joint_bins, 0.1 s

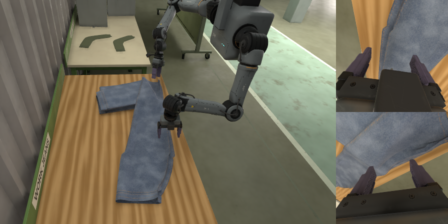R joints 77 62 -113 116 -41 -12 -10, 381 -225 947, 11 33 -94, -55 -77 -33, 78. L joints 5 18 -7 102 47 -115 43, 420 352 948, -5 0 -100, 99 -11 -5, 92. Torso joints 564. Base. Camera 712 1156 1810, -24 -73 -64, -97 22 12

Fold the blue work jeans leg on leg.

127 137 127 124 133 138 109 207 128 128 128 128 128 128 128 249 128 128 128 128
